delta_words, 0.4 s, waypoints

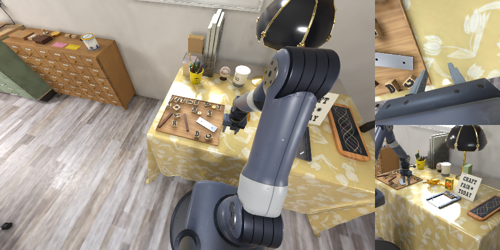R 239 683 417, 0 100 1, 97 0 -23, 54. Base. Camera 751, 0 83 56, 100 0 0

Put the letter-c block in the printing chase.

R left 96 near 8 ccw 22 B500500500
